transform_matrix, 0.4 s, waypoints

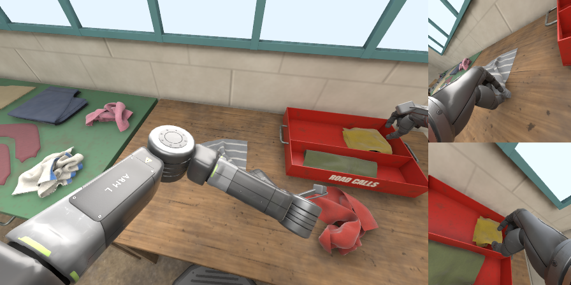R 536 -528 977, 20 -6 -98, 93 -31 21, 17, tips 15 24 124, 15 69 125, 7 44 75, -10 40 66, -21 39 59. L 379 -104 835, 23 13 -96, -84 -48 -26, 0, tips 15 -38 123, 16 -56 124, 7 -44 67, -10 -42 59, -21 -40 55. Base. Head 4 46. Camera 93 1 1378, 66 5 -75, 7 -100 -1
right matrix: 0.314 0.929 0.196 0.536 0.949 -0.308 -0.065 -0.528 0.000 0.207 -0.978 0.977; gripper: 0.017; thumb: 0.015 0.024 0.124; index: 0.015 0.069 0.125; middle: 0.007 0.044 0.075; ring: -0.010 0.040 0.066; little: -0.021 0.039 0.059
left matrix: 0.495 -0.838 0.232 0.379 -0.869 -0.478 0.126 -0.104 0.005 -0.264 -0.965 0.835; gripper: 0.000; thumb: 0.015 -0.038 0.123; index: 0.016 -0.056 0.124; middle: 0.007 -0.044 0.067; ring: -0.010 -0.042 0.059; little: -0.021 -0.040 0.055
base: 0.000 0.000 0.000
head: 0.070 0.804

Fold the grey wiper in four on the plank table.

right matrix: 0.314 0.929 0.196 0.535 0.949 -0.308 -0.065 -0.528 0.000 0.206 -0.978 0.976; gripper: 0.018
left matrix: 0.495 -0.838 0.231 0.379 -0.869 -0.479 0.126 -0.103 0.005 -0.263 -0.965 0.834; gripper: 0.011; thumb: 0.015 -0.028 0.124; index: 0.015 -0.066 0.125; middle: 0.007 -0.044 0.073; ring: -0.010 -0.041 0.065; little: -0.022 -0.039 0.059
head: 0.072 0.804
